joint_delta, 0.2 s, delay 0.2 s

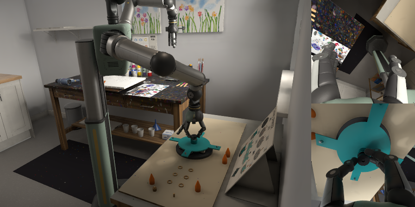R joints 76 51 -105 101 -67 -14 -34, 465 -302 900, 0 0 -100, -99 13 0, 26, tips 0 -22 145, 23 12 145, 0 22 147, -23 87 141. L joints -8 134 17 114 -74 42 -140, 426 387 1311, 0 0 -100, 0 -100 0, 126, tips 0 76 145, 23 -74 147, 0 -74 147, -23 -74 147. Torso joints 878. Base. Camera 267 -1434 1491, 0 94 -33, 100 -2 -5

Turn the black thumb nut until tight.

R451502569492465480999486t500505499i500502500m500492498r500502499 L500499500500500499500500 B500500500
